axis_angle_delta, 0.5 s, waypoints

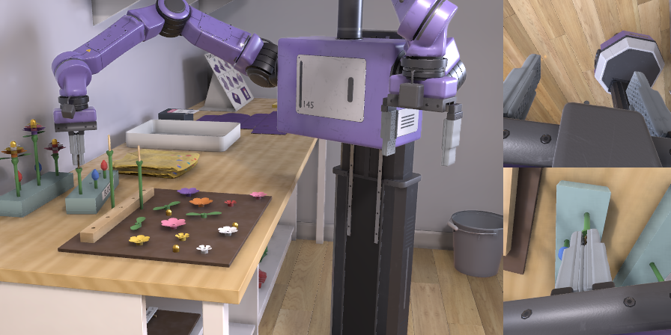R 571 -414 128, 0 0 -100, 87 -50 0, 4. L 455 402 254, 0 0 -100, 0 -100 0, 94. Base. Camera 1353 845 484, -72 -64 -26, -67 74 0

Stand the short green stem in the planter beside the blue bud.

right position: 0.0 0.0 -1.0; rotation: 0.59 -0.75 -0.30 0.1; gripper: 2.2
left position: 0.0 0.0 0.0
base: 0.0 0.0 0.0
